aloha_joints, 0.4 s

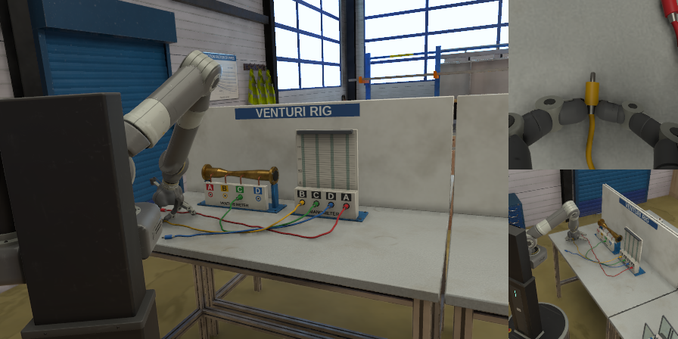R joints 49 52 46 116 123 -14 -96, 628 -4 7, 37 29 -88, 71 -70 7, 8, tips 0 -18 157, 30 124 157, 0 13 160, -30 124 157. Torso joints 787. Base. Camera -824 -316 479, 98 -4 -20, -5 -100 -6
[0.856, 0.912, 0.806, 2.028, 2.145, -0.249, -1.671, 0.05, 0.000, -0.018, 0.157, 0.030, 0.124, 0.157, 0.000, 0.013, 0.160, -0.030, 0.124, 0.157, 0.787, 0.000, 0.000, 0.000]

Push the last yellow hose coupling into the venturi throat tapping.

[0.856, 0.908, 0.807, 2.030, 2.144, -0.249, -1.668, 0.00, 0.000, -0.013, 0.155, 0.030, 0.116, 0.164, 0.000, 0.005, 0.156, -0.030, 0.117, 0.163, 0.787, 0.000, 0.000, 0.000]
